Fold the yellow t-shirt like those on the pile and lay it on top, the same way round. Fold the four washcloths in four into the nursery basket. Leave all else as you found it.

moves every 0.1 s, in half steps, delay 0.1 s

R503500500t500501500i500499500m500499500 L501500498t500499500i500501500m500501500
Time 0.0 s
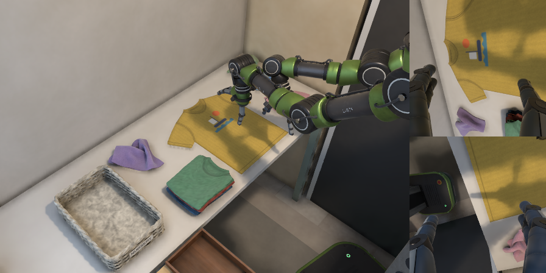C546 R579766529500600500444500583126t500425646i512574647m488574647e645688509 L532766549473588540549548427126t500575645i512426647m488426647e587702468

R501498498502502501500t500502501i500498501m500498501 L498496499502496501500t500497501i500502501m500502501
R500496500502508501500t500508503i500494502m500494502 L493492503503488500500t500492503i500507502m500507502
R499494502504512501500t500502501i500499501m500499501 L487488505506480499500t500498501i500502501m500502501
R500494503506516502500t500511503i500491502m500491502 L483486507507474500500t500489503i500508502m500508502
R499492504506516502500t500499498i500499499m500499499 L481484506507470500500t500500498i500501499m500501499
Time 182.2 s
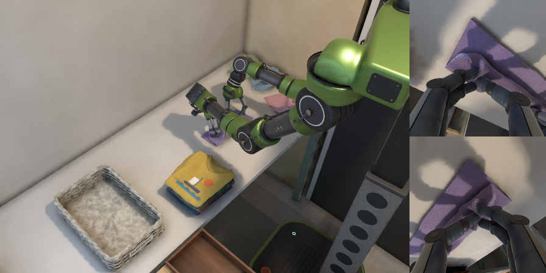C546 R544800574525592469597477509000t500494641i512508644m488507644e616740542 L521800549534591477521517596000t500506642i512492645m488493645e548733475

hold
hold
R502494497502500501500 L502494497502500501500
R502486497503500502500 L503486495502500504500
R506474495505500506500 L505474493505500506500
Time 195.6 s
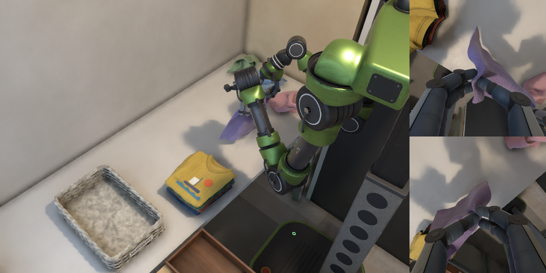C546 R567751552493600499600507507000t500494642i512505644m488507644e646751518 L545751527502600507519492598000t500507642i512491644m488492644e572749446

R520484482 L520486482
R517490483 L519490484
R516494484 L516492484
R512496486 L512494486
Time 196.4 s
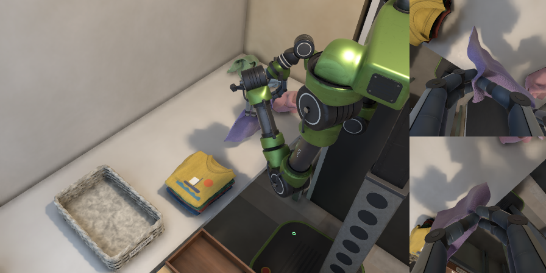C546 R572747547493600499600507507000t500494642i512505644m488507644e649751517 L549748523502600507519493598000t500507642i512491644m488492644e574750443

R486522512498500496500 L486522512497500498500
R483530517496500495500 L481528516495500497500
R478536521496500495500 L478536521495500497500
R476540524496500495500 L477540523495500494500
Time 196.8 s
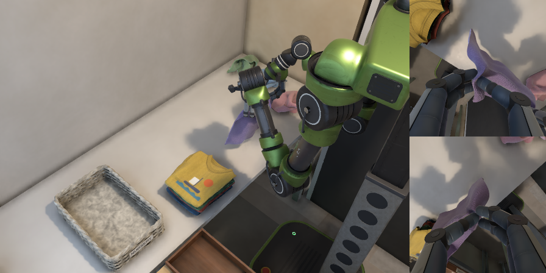C546 R571750549495600498600506507000t500494642i512505644m488507644e648751517 L548750524503600506519494598000t500507642i512491644m488492644e573750444

R473542525495500494500 L474542526495500494500
R473542525 L473542525495500494500
R473540525493502495500 L472540526496500495500
R474540526493500495500 L473540525496500495500
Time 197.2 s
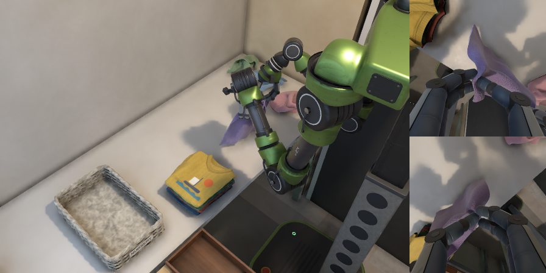C546 R566756553498600495600503507000t500494642i512505644m488507644e645751519 L544756528506600503519496598000t500507642i512491644m488492644e572749447

R474540526493500495500 L473540525496500495500
R472540526496500495500 L472540526496500495500
R470542528496500495500 L470542528495500494500
R469542530496500495500m500481490 L469542530495500494500
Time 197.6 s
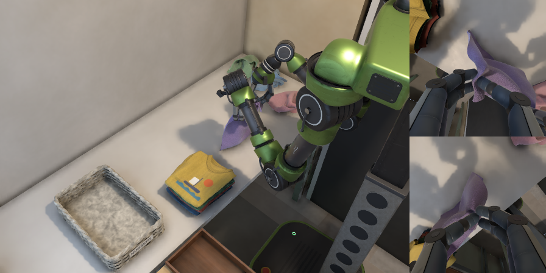C546 R562762556501600492600500507000t500494642i512505644m488507644e642750521 L539762532509600500519498598000t500507642i512491644m488492644e569748449

R468544531495500494500 L468544531493500495500
R468544531495500494500 L467544530493500495500
R468544531495500494500 L467544530496500495500
R467542530 L467542530496500495500
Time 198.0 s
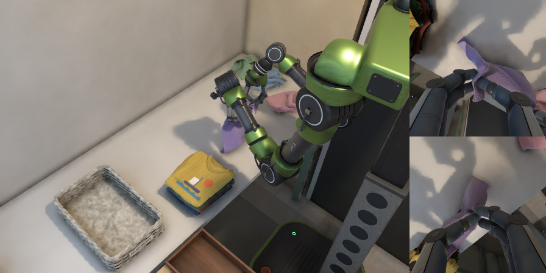C546 R557769561504599489600497507000t500494642i512505644m488507644e637750525 L535769537513599496519501598000t500507642i512491644m488492644e566747454

R467540530495500497500 L467542530496500495500
R468540529495500497500 L469540530496500495500
R469538530495500497500 L469538530
R470536528 L470536528497500498500
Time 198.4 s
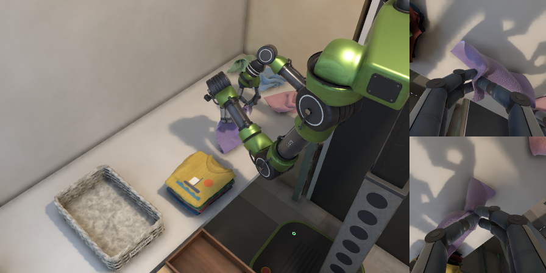C546 R552775566507599486600494507000t500494642i512505644m488507644e633748528 L529775541516599494519503598000t500507642i512491644m488492644e562745458

R470536528498500496500 L470534528497500498500
R469536530498500496500 L469534530497500498500
R468536531498500496500 L467536530498498496500
R468534531497502498500 L467536530498498496500
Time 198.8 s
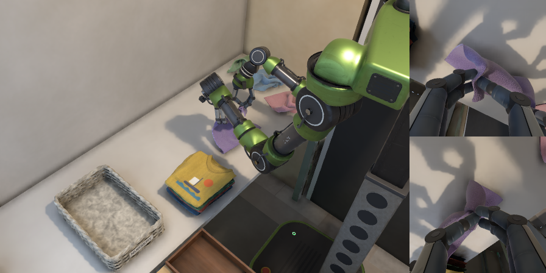C546 R547781570509598484599492507000t500494642i512505644m488507644e628747532 L525781546517598492520505598000t500507642i512491644m488492644e559742463

R468534531497502498500 L468534529498500496500
R472530526 L472530526497500498500m500519490
R474526523498500499500 L476526524
R480520518498500499500m500480490 L482520519498500499500
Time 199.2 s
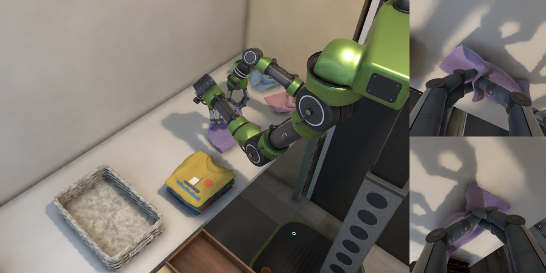C546 R542786575511598482599490507000t500496641i512500642m488508644e623744536 L520786551520598490519506598000t500507642i512491645m488492644e554739468

R486514512 L486514512
R493508507 L493508507
L496504502
hold
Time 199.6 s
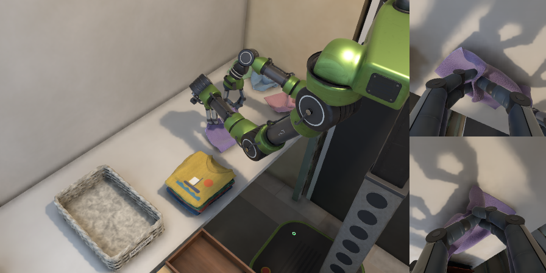C546 R540789578512598481599490507000t500496641i512500642m488507644e620743538 L517789553520597489520507598000t500507642i512491645m488492644e552737471

hold
hold
R500504500502500501500 L499504502502500501500
R499508502503500502500 L495510504503500502500
R497512500505500503500 L490518510504500505500
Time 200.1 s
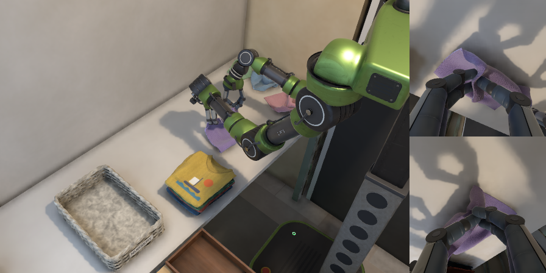C546 R539789578511598482599490507000t500496641i512500642m488507644e620743538 L516789554520597490520506598000t500507642i512491645m488492644e552736471

R497516500507500507500 L486522512507500507500
R497516500509500509500 L486522512509500509500
R498514499510500510500 L489518509510500510500
R501508498510500510500 L495512504509500511500
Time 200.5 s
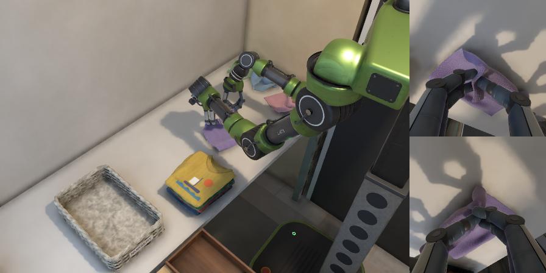C546 R539792579508599485600493506000t500496641i512500642m488507644e621744537 L514793556517598493519504598000t500507642i512491644m488492644e551736472

R505502493510502510500 L501506498509502511500
R511502488510504510500 L507502493511504512500
R514500483511506512500 L511500488512506511500
R519498479511508512500 L516498484512508511500
